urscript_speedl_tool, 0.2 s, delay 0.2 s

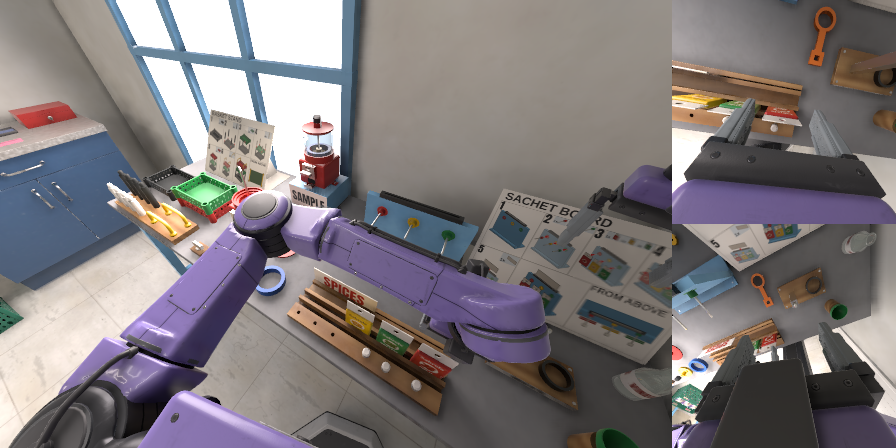R 407 262 209, 0 100 0, 71 0 -70, 94. L 213 445 164, 16 95 26, 85 0 -52, 77. Base. Camera 607, 0 69 72, 100 0 0

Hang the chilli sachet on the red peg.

speedl(in_tool([0.000, 0.000, 0.000, 0.00, 0.00, 0.00]), a=5) # right
rq_move(0) # right
speedl(in_tool([0.000, 0.000, 0.000, 0.00, 0.00, 0.00]), a=5) # left
rq_move(45) # left
set_base([0.000, 0.000, 0.00])
